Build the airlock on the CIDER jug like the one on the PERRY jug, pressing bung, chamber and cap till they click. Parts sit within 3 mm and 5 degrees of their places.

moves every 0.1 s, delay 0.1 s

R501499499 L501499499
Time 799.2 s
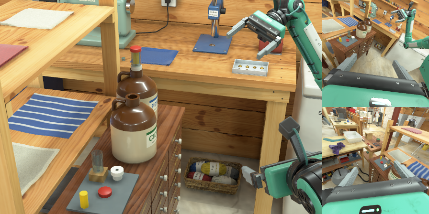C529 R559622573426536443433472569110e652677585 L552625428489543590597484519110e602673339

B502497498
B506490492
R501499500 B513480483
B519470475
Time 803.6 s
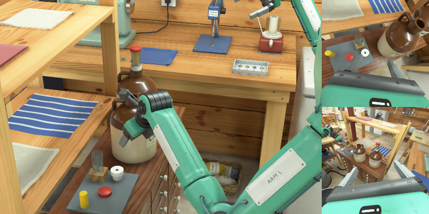C529 R575622673410536474463473589110e665677650 L475688549465580550569486571072e537683448

L481540501490483498496
L481540501490483498500e490492518
L482538501491484498500e481482512
L485531499493486499500e481481509
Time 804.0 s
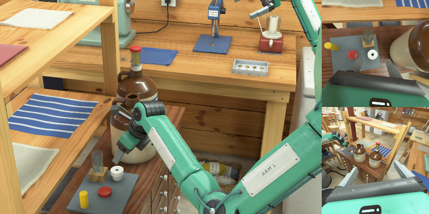C529 R575622673410536474463473589110e665677650 L466706550459586529549495587068e535682456

L489523499495490499500e486486509
L495512499497495500500e492492507
L499503499499498500497
L501499499500500500497
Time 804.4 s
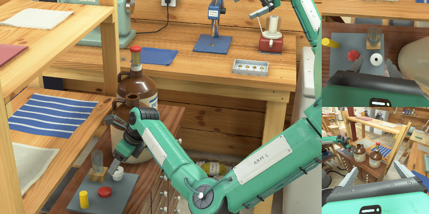C529 R575622673410536474463473589110e665677650 L462715551457589517538501592068e529677459

hold
hold
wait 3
L502498498
hold
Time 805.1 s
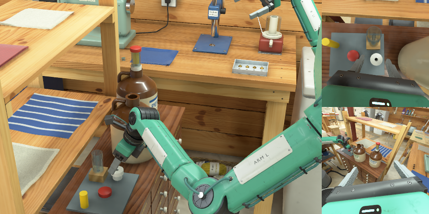C529 R575622673410536474463473589110e665677650 L462715551457589517538500592065e529676459

L501498498
hold
hold
L500503502e498498502
L499508504501500500492e496496503
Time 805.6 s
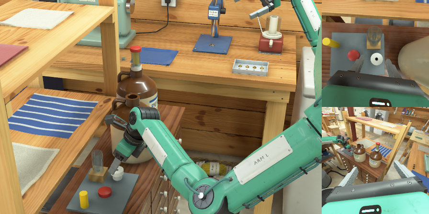C529 R575622673410536474463473589110e665677650 L462714550457589517538500592065e529676459

L499510503e496495503
L499510501500499500493e496495502
L500509500e496495501
L501507499e496496500
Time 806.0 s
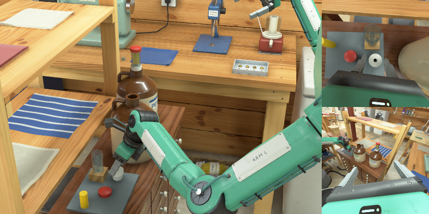C529 R575622673410536474463473589110e665677650 L462718552457589518538500592054e528675460

hold
L501500499
hold
L501499499500500500475
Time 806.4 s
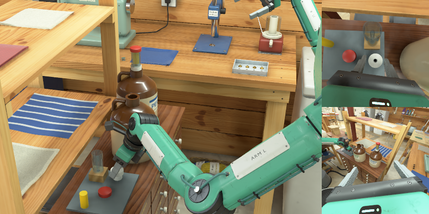C529 R575622673410536474463473589110e665677650 L462721552457589517538500593054e527674459

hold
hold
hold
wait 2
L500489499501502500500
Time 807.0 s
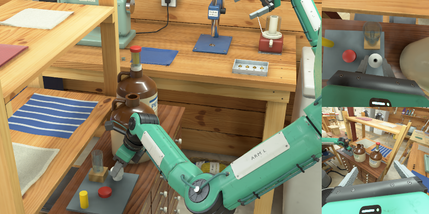C529 R575622673410536474463473589110e665677650 L462721552457589517538500593040e527674459

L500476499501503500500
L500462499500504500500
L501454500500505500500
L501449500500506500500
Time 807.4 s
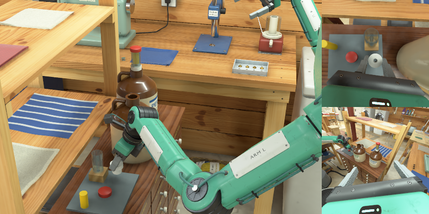C529 R575622673410536474463473589110e665677650 L462712552458589519541500591041e525671458

L501448500500507500500
L501447500500507500500
L501447501500506499500
L504448505500507499500
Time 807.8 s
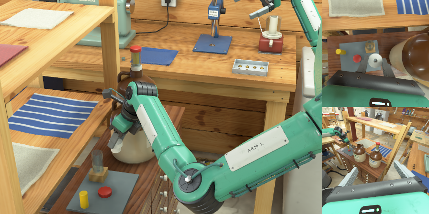C529 R575622673410536474463473589110e665677650 L462691552459588523550500587040e519663456

L507450511500508500500
L512455521500508500500
L517462529501508500500
L521473537501509500500
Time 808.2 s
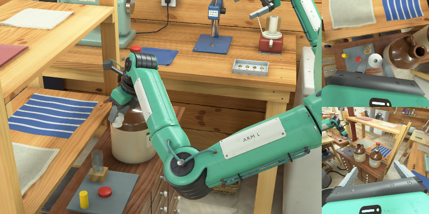C529 R575622673410536474463473589110e665677650 L465670557463589527559500581040e514653460

L523482541500508500500
L524490542500507500500
L523496539500506500500e504498535
L518499531500505500500
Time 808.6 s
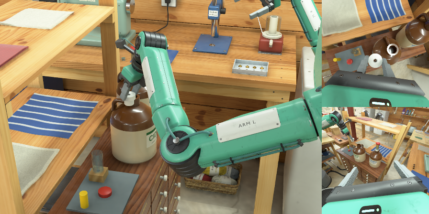C529 R575622673410536474463473589110e665677650 L474662574466589531568500574040e512648473

L513499521501503500500
L507498509
L503499501
hold
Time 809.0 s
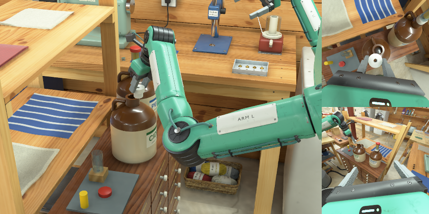C529 R575623673410536474463473589110e665677650 L480662584468589533571500570040e514648481

hold
L497499505
L493499511
L490500516
